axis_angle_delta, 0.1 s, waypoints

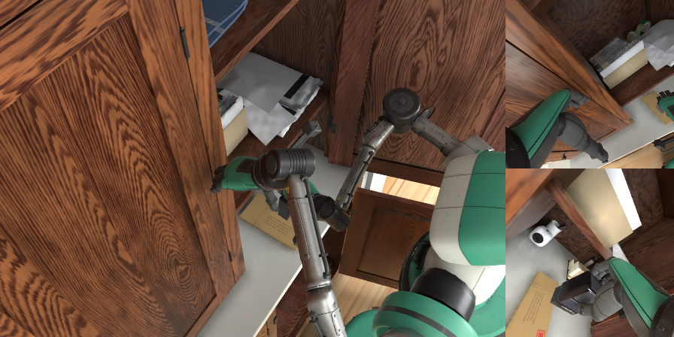R 467 -41 231, 34 -31 -89, 91 -13 40, 40, tips 15 15 124, 22 68 125, 4 72 125, -13 77 121, -27 74 110. L 423 186 589, 0 0 -100, -100 0 0, 96, tips 15 12 123, 21 -106 124, 4 -106 125, -13 -107 122, -28 -104 102. Camera 73 597 1423, 37 -45 -81, -82 -57 -6

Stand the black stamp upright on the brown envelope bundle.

right position: 2.2 -0.6 -4.9; rotation: 0.26 0.23 -0.94 0.3; gripper: 2.6; thumb: 0.1 1.9 -0.3; index: -0.1 -1.1 -0.3; middle: 0.0 -0.4 -0.1; ring: 0.0 0.0 0.0; little: 0.1 0.0 0.0
left position: 0.0 0.0 -0.1
